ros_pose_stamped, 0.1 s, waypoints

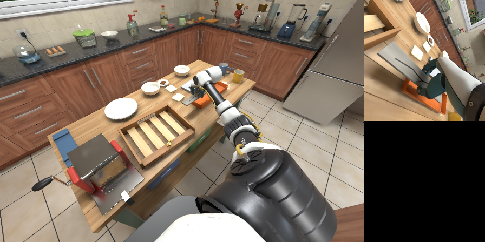R 522 -607 118, 2 -28 -96, 100 8 0, 40, tips 15 19 124, 23 73 125, 6 74 125, -10 42 56, -22 42 51. Base. Head -41 48. Camera 50 -57 656, 51 -44 -74, -66 -75 0
pose: {position: {x: 0.5223, y: -0.6065, z: 0.1180}, orientation: {x: 0.670, y: 0.729, z: -0.097, w: 0.105}}
gripper: {position: 0.0397}
thumb: {thumb_x: 0.0151, thumb_y: 0.0188, thumb_z: 0.1241}
index: {index_x: 0.0233, index_y: 0.0735, index_z: 0.1251}
middle: {middle_x: 0.0059, middle_y: 0.0735, middle_z: 0.1249}
ring: {ring_x: -0.0101, ring_y: 0.0423, ring_z: 0.0559}
little: {little_x: -0.0220, little_y: 0.0420, little_z: 0.0507}
base: {forward: 0.0000, left: 0.0000, turn_left: 0.000}
head: {pan: -0.719, tilt: 0.831}

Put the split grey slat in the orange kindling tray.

pose: {position: {x: 0.5224, y: -0.6067, z: 0.1176}, orientation: {x: 0.670, y: 0.729, z: -0.097, w: 0.104}}
gripper: {position: 0.0251}
thumb: {thumb_x: 0.0163, thumb_y: 0.0388, thumb_z: 0.1194}
index: {index_x: 0.0225, index_y: 0.0632, index_z: 0.1232}
middle: {middle_x: 0.0056, middle_y: 0.0633, middle_z: 0.1220}
ring: {ring_x: -0.0104, ring_y: 0.0422, ring_z: 0.0562}
little: {little_x: -0.0213, little_y: 0.0410, little_z: 0.0514}
base: {forward: 0.0195, left: -0.0906, turn_left: -0.001}
head: {pan: -0.716, tilt: 0.831}
